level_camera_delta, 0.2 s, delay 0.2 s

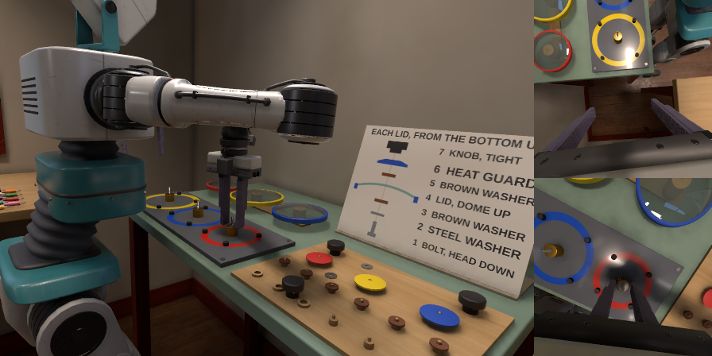R -73 268 793, 0 100 0, 85 0 -53, 35. L -453 173 1253, 11 99 -13, -73 0 -68, 128. Base. Camera 308, 1 19 98, 100 -4 0

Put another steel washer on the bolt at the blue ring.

R501482500500500500501 B500500500
